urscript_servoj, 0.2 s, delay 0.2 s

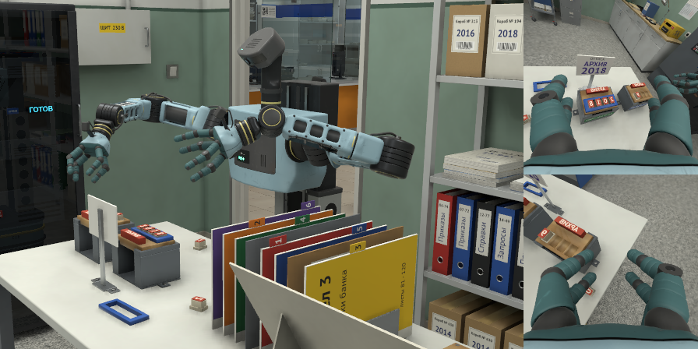R joints 118 73 -111 114 -88 46 -79, 558 -233 188, 61 39 -69, 53 -85 0, 44, tips 19 -30 131, 19 30 131, -19 30 131, -19 -30 131. L joints 59 90 -38 135 -101 41 -42, 495 211 297, 80 -46 -38, -35 -88 33, 112, tips 19 66 131, 19 -66 131, -19 -66 131, -19 66 131. Torso joints 599. Base. Camera 1365 1530 596, -63 -75 -21, -77 64 1
servoj([2.0526, 1.2716, -1.9425, 1.9871, -1.5413, 0.7945, -1.3836]) # right
rq_move(155) # right
set_thumb([0.019, -0.030, 0.131]) # right
set_index([0.019, 0.030, 0.131]) # right
set_middle([-0.019, 0.030, 0.131]) # right
set_ring([-0.019, -0.030, 0.131]) # right
servoj([1.0349, 1.5648, -0.6694, 2.3635, -1.7595, 0.7105, -0.7304]) # left
rq_move(0) # left
set_thumb([0.019, 0.066, 0.131]) # left
set_index([0.019, -0.066, 0.131]) # left
set_middle([-0.019, -0.066, 0.131]) # left
set_ring([-0.019, 0.066, 0.131]) # left
set_torso([0.599])
set_base([0.000, 0.000, 0.0000])

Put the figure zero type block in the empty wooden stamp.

servoj([1.9536, 1.2968, -1.8864, 1.9257, -1.1930, 0.7882, -1.9295]) # right
set_ring([-0.019, -0.029, 0.131]) # right
servoj([1.0346, 1.5647, -0.6696, 2.3637, -1.7605, 0.7106, -0.7297]) # left
set_base([0.000, 0.000, 0.0001])
